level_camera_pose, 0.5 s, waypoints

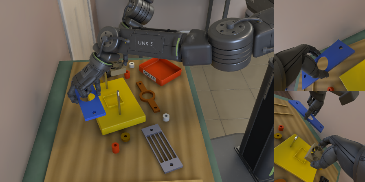R -88 567 775, 0 100 1, -93 0 -37, 49, tips 13 9 105, 20 70 105, 6 70 105, -8 35 48, -18 35 43. L -165 561 616, 0 100 0, 93 0 37, 54, tips 13 -5 105, 20 -72 105, 6 -72 105, -9 -36 47, -18 -35 43. Base. Camera 757, -2 66 75, 100 3 0
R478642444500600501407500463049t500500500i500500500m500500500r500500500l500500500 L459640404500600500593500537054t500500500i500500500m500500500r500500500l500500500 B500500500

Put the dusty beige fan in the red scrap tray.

R500640469500600500407500463034t501516499i499492500m500493499 L459640404500600500593500537039t504459490i498523496m500519495r501501501
